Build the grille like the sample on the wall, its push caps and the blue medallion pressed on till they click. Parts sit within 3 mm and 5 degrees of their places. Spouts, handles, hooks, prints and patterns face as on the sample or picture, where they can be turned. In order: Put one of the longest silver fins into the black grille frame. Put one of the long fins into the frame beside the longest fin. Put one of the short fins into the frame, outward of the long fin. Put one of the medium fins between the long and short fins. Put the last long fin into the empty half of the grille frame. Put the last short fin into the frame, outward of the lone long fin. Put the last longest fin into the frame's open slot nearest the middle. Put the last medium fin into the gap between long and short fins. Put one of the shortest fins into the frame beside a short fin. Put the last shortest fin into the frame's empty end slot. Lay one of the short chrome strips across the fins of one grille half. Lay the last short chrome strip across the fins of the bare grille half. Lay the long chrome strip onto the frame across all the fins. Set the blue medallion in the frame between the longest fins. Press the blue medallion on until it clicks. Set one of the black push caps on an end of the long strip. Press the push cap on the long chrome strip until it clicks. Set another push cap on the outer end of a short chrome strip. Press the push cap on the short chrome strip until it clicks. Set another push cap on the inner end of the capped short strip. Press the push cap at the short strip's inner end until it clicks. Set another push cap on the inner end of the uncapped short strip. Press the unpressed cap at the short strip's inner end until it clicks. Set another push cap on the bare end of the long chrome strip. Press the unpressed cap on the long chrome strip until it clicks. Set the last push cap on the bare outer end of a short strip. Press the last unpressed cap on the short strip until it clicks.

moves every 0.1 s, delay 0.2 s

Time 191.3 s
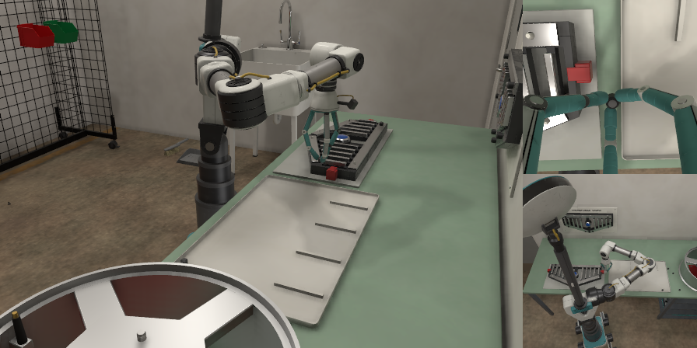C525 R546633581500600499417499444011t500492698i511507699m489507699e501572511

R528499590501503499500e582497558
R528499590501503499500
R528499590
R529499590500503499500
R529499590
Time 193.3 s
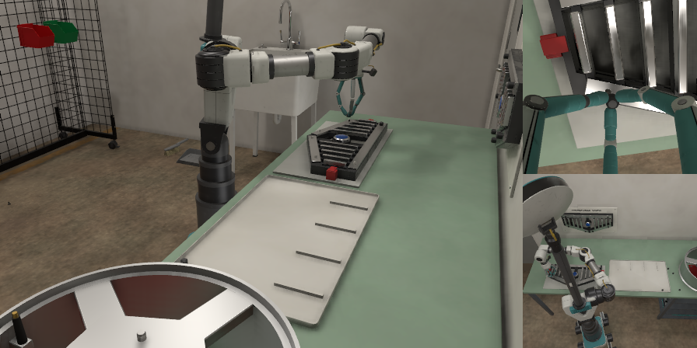C525 R585638698500600500411500455011t500492698i511508699m489508699e559571613

hold
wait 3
R499500500
R499500499
Rt500506498i485493494m516494494
R499499500
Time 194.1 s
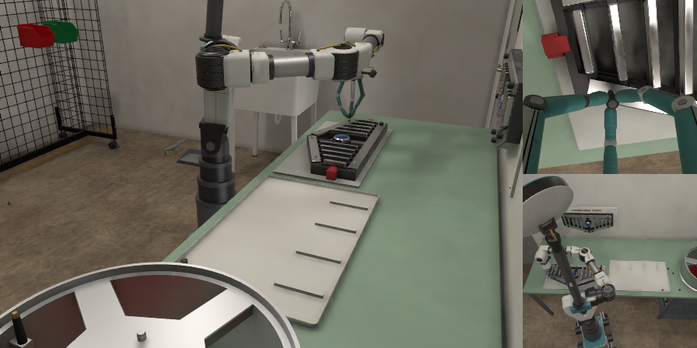C525 R585638698500600500411500455011t500492698i511508699m489508699e559571613

hold
hold
R500501502
R501503503499500501500
R501505503
R500506502
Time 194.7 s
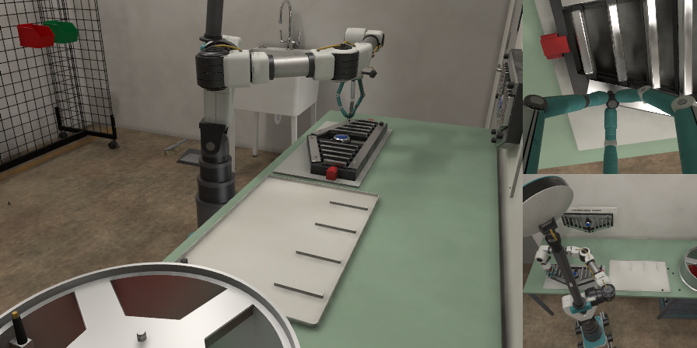C525 R585638698500600500411500455011t500492698i511508699m489508699e559571614

R500506501
R499507500t500505499i488495496m512496496
Rt500502500i496498499m504499499
Rt500499500i501500500m499500500
Ri501501500m499501500
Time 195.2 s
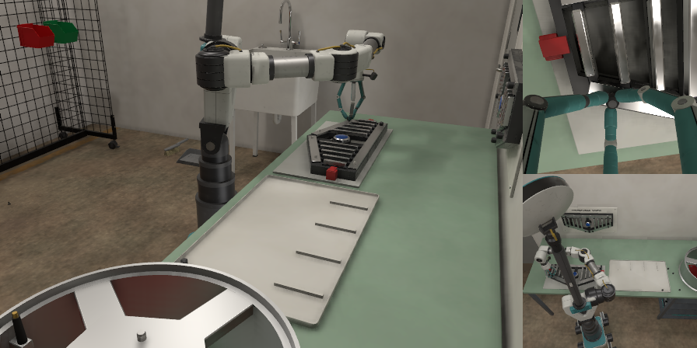C525 R586641699499600499411499455011t500491699i511507699m489508699e559573615

Rt500498500i501501500m498501500
Rt500498500i501502500m498501500
Rt500494500i504503500m496502500
Rt500493500i504502500m498501500
Ri502500500m498500500
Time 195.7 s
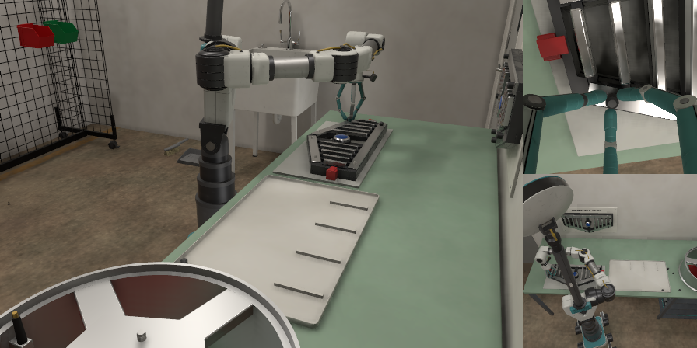C525 R586642699499600499411499455019t500487699i514510699m486509699e559573614

hold
R499498500
R498490500500500499500
R497483499t500501501i498498500m502499500
R496483499t500504501i496497500m504498500
hold
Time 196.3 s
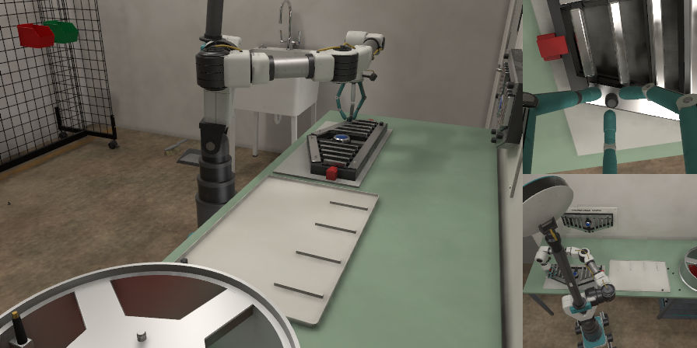C525 R585640699500600499411499455024t500482699i516510699m484509699e559572614

R498495500t500506500i496498500m504497500
Rt500506500i496498500m504497500
Rt500506500i496498500m504497500
Rt500506500i496498500m505498500
Rt500506500i496498500m505498500
